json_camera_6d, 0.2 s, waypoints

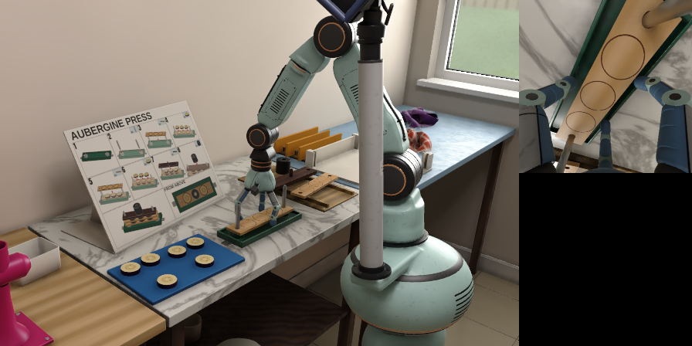R -4 127 1622, -5 94 35, -76 -26 59, 94, tips 0 -55 146, 47 28 147, -48 28 147. Base. Camera 721, 5 -93 -36
{"arm": {"position": [-0.004, 0.127, 1.622], "rotation": [-0.645, 0.234, -0.728, -0.763, -0.261, 0.591], "gripper": 0.094, "thumb": [0.000, -0.055, 0.146], "index": [0.047, 0.028, 0.147], "middle": [-0.048, 0.028, 0.147]}, "base": [0.000, 0.000, 0.000]}

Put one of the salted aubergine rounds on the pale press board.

{"arm": {"position": [-0.003, 0.117, 1.618], "rotation": [-0.644, 0.234, -0.728, -0.763, -0.261, 0.591], "gripper": 0.095, "thumb": [0.000, -0.056, 0.146], "index": [0.047, 0.028, 0.147], "middle": [-0.048, 0.028, 0.146]}, "base": [0.000, 0.000, 0.000]}
